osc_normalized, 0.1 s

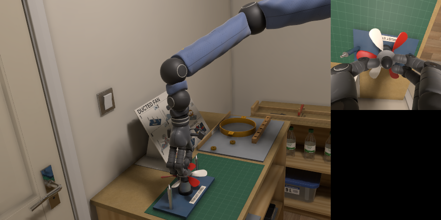R 759 -76 103, 0 4 -100, 1 100 4, 29, tips 0 -26 158, 15 27 160, -15 25 160. Base. Camera 359 820 705, 42 -84 -35, -91 -41 -10

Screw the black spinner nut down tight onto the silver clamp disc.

[-0.002, 0.000, 0.002, 0.000, 0.000, 0.000, 0.64, 0.000, 0.000, 0.000, 0.000, -0.011, -0.001, 0.000, 0.000, 0.000, 0.000, 0.000, 0.000]
